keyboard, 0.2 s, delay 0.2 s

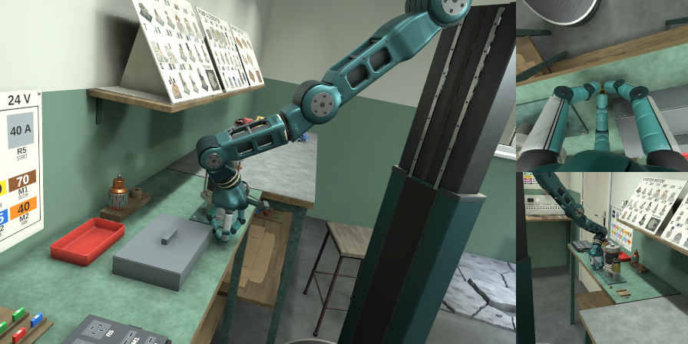R -10 447 795, 0 100 1, -82 1 -57, 7, tips 0 -11 152, 11 6 152, -10 6 151. Base. Camera 462, 6 31 95, 98 -18 0

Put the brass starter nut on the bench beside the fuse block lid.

> z7 thumb 0 7 -5 index -8 -4 -8 middle 8 -4 -8
